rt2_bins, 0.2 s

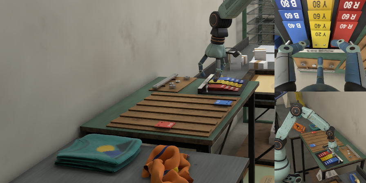R 437 -216 53, 16 2 -99, 40 91 8, 66, tips 0 -42 147, 36 21 147, -34 20 146. Base. Camera -177 1688 559, 45 -85 -27, -89 -45 -7

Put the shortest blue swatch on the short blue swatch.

0 126 132 143 128 127 116 137 128 129 128 128 128 128 128 128 128 128 128 128
